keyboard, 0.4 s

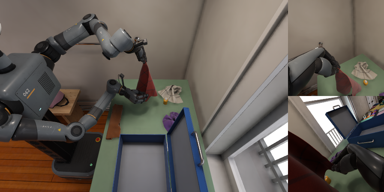R -1 680 592, 88 35 32, 34 0 -94, 0, tips 17 39 125, 24 50 125, 6 49 126, -13 47 121. L -10 463 655, 34 94 -2, -7 0 -100, 1, tips 15 -47 123, 24 -55 126, 6 -74 124, -15 -74 121. Base. Camera 825, -2 76 65, 100 2 0

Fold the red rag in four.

R> a1 r4 w1 q2 j1 L> a1 f3 w6 e2 x1
